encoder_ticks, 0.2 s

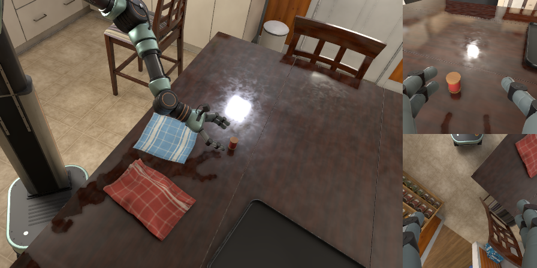R joints 108 -23 5 7 -112 -66, 623 10 1449, 0 0 -100, 0 100 0, 126, tips 0 -75 146, 12 74 147, -12 74 147. L joints -27 53 84 154 48 19, 372 730 1006, 44 79 -44, 87 -49 -1, 90, tips 0 54 146, 12 -53 146, -12 -52 147. Torso joints 925. Camera 989 332 1812, -59 30 -75, 34 93 11
3281,1790,2103,2133,777,1301,126,0,-75,146,12,74,147,-12,74,147,1741,2647,2999,3803,2597,2261,90,0,54,146,12,-53,146,-12,-52,147,925

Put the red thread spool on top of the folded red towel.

3281,1790,2103,2133,777,1301,126,0,-75,146,12,74,147,-12,74,147,1747,2643,2988,3844,2636,2264,90,0,54,146,12,-53,146,-12,-53,147,925
